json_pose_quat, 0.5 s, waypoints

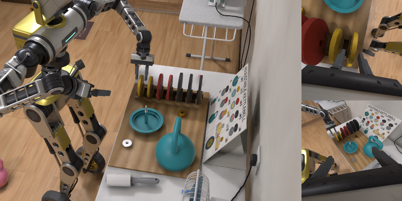R 352 -211 1185, 28 75 -60, 96 -24 14, 110. L 311 265 852, 9 -38 -92, -98 -22 -1, 36. Base. Camera 998 -1165 2204, -29 66 -69, 91 41 0
{"right": {"position": [0.352, -0.211, 1.185], "rotation": [0.225, -0.687, -0.572, -0.388], "gripper": 0.110}, "left": {"position": [0.311, 0.265, 0.852], "rotation": [0.120, 0.765, -0.613, 0.158], "gripper": 0.036}, "base": [0.000, 0.000, 0.000]}

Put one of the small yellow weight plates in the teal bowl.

{"left": {"position": [0.311, 0.264, 0.864], "gripper": 0.000}}
